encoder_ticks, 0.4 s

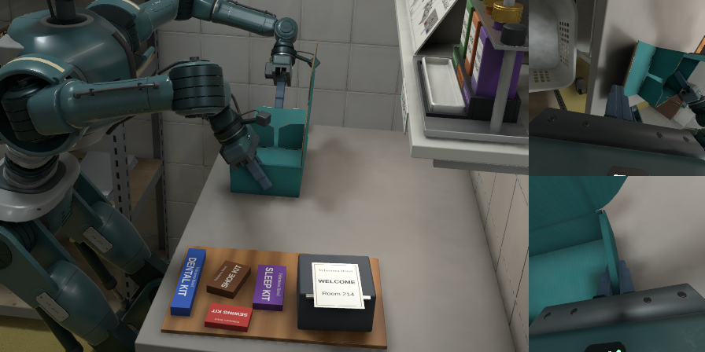R joints 105 9 -116 115 60 -73 114, 432 8 833, 56 1 -83, 1 -100 0, 9. L joints 101 80 -113 86 134 -77 -3, 415 391 851, 1 -64 -77, 2 -77 64, 0. Torso joints 291. Base. Camera 586 -1295 1555, -11 87 -48, 99 13 2
3247,2152,733,3356,2732,1215,3347,9,3198,2959,760,3028,3569,1173,2017,0,291,0,0,2048

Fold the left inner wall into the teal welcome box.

3231,2149,719,3342,2729,1226,3346,0,3259,2944,714,3105,3589,1220,2083,0,289,0,0,2048
